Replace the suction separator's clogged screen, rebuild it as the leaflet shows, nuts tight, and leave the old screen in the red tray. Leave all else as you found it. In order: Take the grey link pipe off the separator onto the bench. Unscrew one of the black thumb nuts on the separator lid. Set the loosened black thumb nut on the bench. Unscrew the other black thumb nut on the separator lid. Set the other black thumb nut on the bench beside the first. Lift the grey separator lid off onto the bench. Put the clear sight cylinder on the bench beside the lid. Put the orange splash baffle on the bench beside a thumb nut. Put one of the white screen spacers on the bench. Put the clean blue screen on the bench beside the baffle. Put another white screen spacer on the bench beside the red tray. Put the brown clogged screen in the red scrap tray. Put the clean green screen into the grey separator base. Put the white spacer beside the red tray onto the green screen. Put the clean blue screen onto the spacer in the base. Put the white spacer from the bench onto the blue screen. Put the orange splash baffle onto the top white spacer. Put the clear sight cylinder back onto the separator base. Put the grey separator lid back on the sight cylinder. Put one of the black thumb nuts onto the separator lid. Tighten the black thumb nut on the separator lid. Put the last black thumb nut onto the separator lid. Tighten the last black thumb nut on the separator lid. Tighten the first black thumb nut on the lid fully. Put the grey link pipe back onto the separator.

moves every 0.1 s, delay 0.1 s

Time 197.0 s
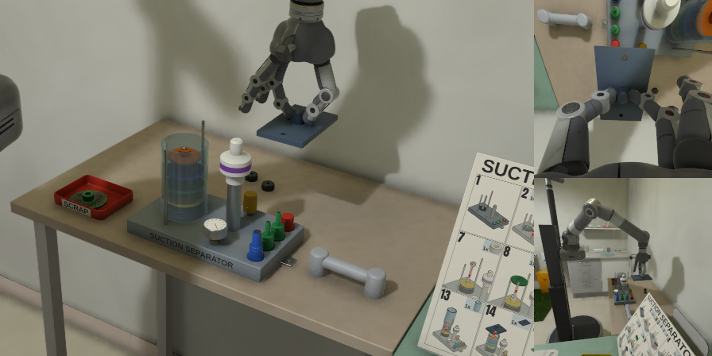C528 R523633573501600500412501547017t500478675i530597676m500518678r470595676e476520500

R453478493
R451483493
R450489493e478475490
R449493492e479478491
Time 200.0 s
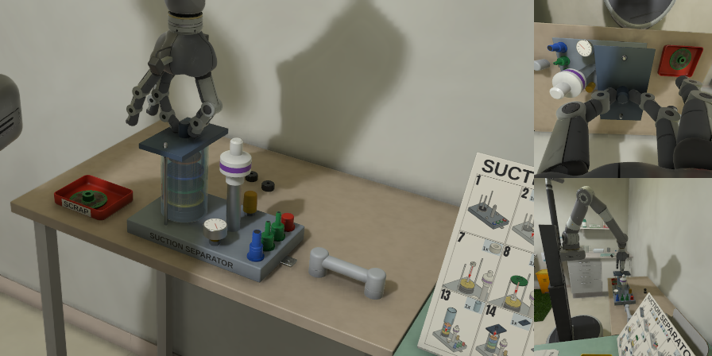C528 R474641563500600500412500547018t500478675i530595676m500518678r470594677e460500497

R500511500
R500513500
R499515500m500481493
R499517500
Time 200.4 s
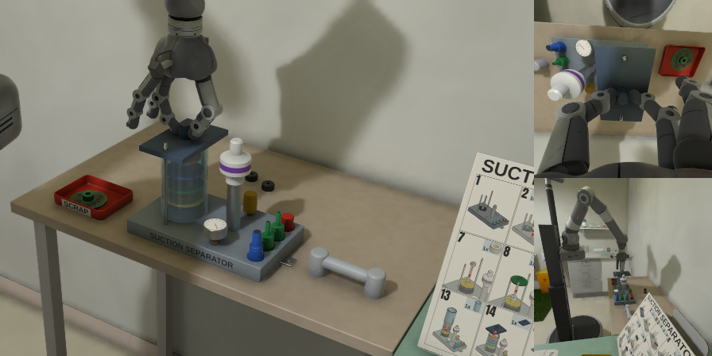C528 R474642563501600500412500547017t500479675i530595676m500519677r470594676e460500498

R499517500
R499516500
R499512500
R499507500
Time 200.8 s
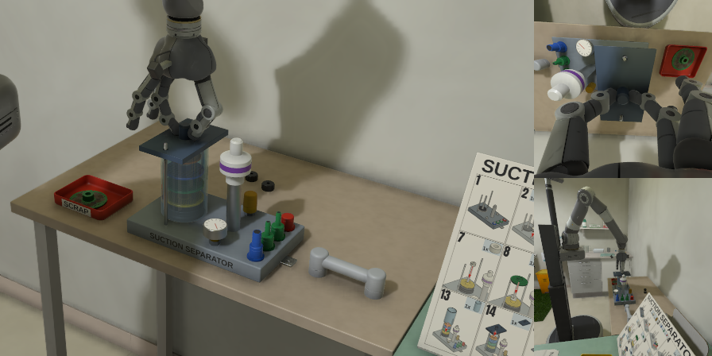C528 R474642563501600500412501547017t500478674i530595676m500518676r470594676e460500499

R499503500
R500502500t500508498m500486496
R500502500t500503499m500495499
Rt500500499m500501499
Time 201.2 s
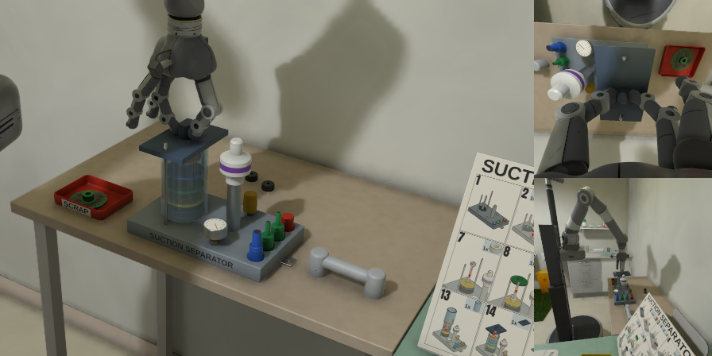C528 R474642563500600500412500547017t500478675i530595676m500518677r470594676e460500498

Rt500498499m500502499
Rt500497500m500503500
Rt500496500m500503500
Rm500503500
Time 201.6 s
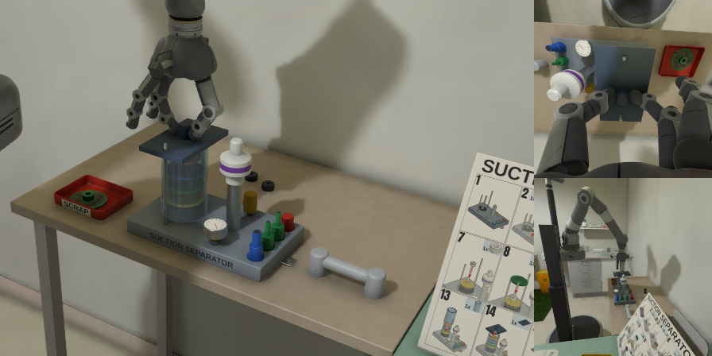C528 R474642563500600500412500547022t500476674i530595676m500521677r470594676e460500498

Rt500497500
Rt500497500m500502500
hold
Rt500497501
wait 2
R500495500
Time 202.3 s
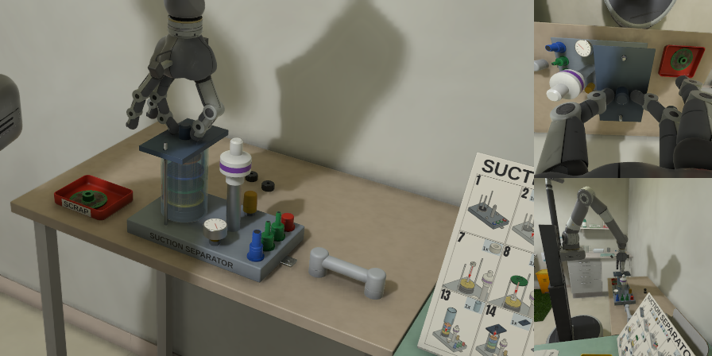C528 R474642563500600500412500547028t500473674i530595676m500523676r470594676e460500498

R500488500
R501479500500499500500t500500501i500512494m500502501r500513494e493492490
R503474503500498500500t500500501i500520489m500503501r500517491e492491489
R511477511500496500500t500500501i500520488m500503501r500517490e498498496
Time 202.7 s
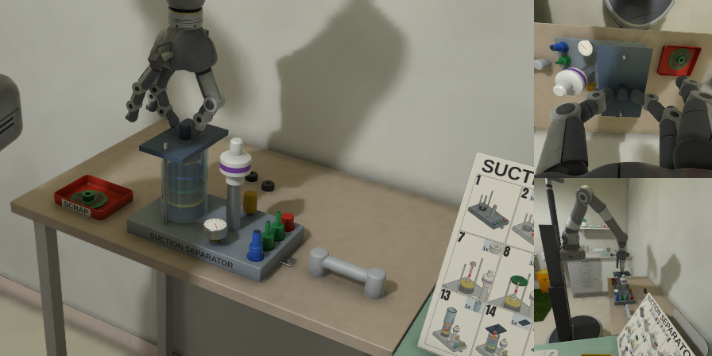C528 R474637564500600500411500546030t500471675i530597675m500524677r470597676e458498495

R520485520500495500500i500517488r500514490
R530495528499493500500t500499500i500512491r500514489
R535504532499492500500r500511491
R536512534500492500500i500504497r500507494
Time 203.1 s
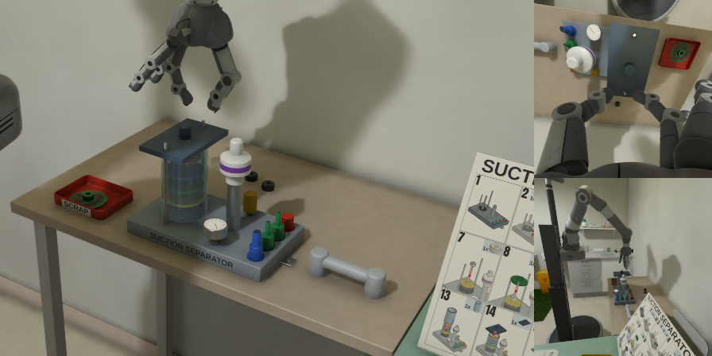C528 R482630572500600500408500539033t500471676i530620661m500527678r470617663e460500497

R535517533501492500500
R533523531501491499500i500501499m500501500r500502499
R532528530500491499500
R529533528500492499500
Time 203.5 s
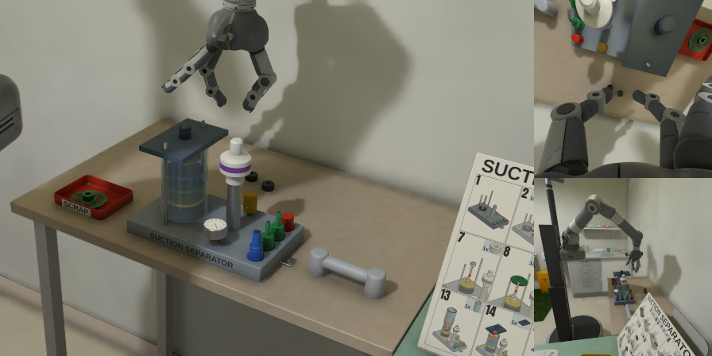C528 R497637587499600500404499527033t500470676i530623658m500527678r470624657e470515508

R526538525501492499500e516543522
R523541521501491499500e514544520
R520544518501491499500e510544521
R515547515501492499500e507542518
